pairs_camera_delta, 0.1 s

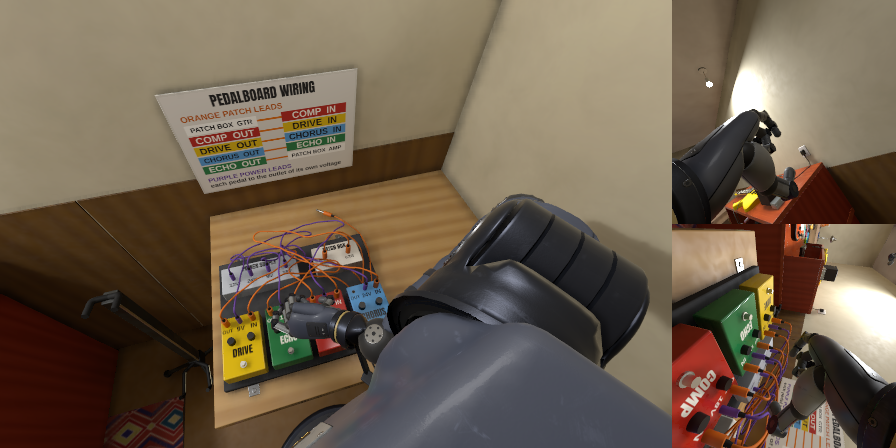R -80 174 649, -29 -29 91, -95 22 -23, 52, tips 16 -1 109, 14 89 109, 6 44 75, -10 40 66, -22 39 59. L -537 156 274, -62 -16 77, 36 81 47, 33, tips 15 -13 110, 15 -80 110, 7 -43 74, -10 -40 66, -21 -39 60. Base. Head -46 52. Camera 751, 0 -62 -79

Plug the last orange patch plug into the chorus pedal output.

R: position x=-2 y=-9 z=-13 rotation rx=-8.8 ry=+2.8 rz=-2.2 grip=-14 thumb thumb_x=-1 thumb_y=+11 thumb_z=+1 index index_x=+1 index_y=-9 index_z=+2 middle middle_x=+0 middle_y=+0 middle_z=+0 ring ring_x=+0 ring_y=+0 ring_z=-1 little little_x=+0 little_y=+0 little_z=+0 | L: position x=-2 y=-1 z=+3 rotation rx=-0.1 ry=+0.1 rz=-0.1 grip=+1 thumb thumb_x=+0 thumb_y=+0 thumb_z=+0 index index_x=-1 index_y=-1 index_z=+0 middle middle_x=+0 middle_y=+0 middle_z=+0 ring ring_x=+0 ring_y=+0 ring_z=-1 little little_x=+0 little_y=+0 little_z=+0 | base forward=+0 left=+0 turn_left=+0.0
